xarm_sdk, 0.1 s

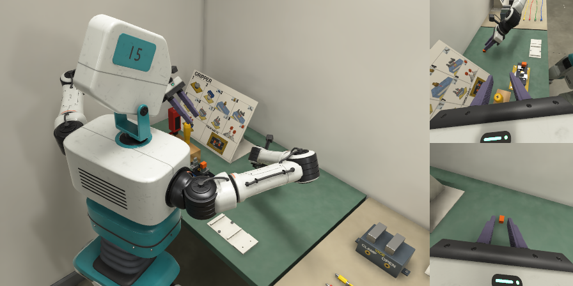R 647 -241 57, 73 -6 -68, -9 -100 0, 35. L 522 102 250, 6 -70 -71, -100 -8 0, 48. Base. Camera -569 -616 1068, 71 39 -59, 51 -86 4
right.set_servo_cartesian([647.3, -241.4, 56.5, -179.8, -46.9, -5.4])
right.set_gripper_position(229)
left.set_servo_cartesian([522.0, 102.2, 250.3, 179.9, -44.6, -85.2])
left.set_gripper_position(318)
base.move(0.0, 0.0, 0.0)

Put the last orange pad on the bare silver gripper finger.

right.set_servo_cartesian([652.1, -242.5, 50.5, -180.3, -47.2, -5.0])
base.move(-0.2, 0.0, 0.0)
